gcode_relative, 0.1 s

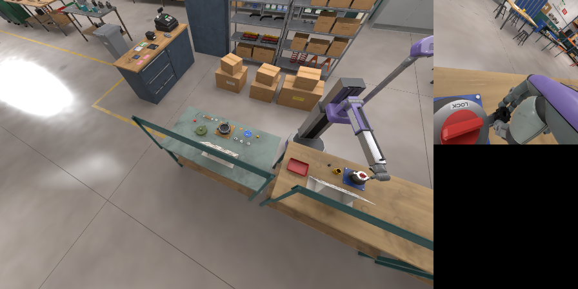R 763 156 144, 1 0 -100, -46 89 -1, 19, tips 15 30 121, 24 65 123, 6 64 122, -8 29 64, -17 31 57. Base. Camera 1362 -1116 1626, -45 -16 -88, -17 98 -9

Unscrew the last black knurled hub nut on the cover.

G91 G1 X0.1 Y0.3 Z0.2 A0.2 B0.1 C3.8 S20.2
M100 (thumb) 1.2 -1.1 0.1
M100 (ring) -2.0 0.0 0.0
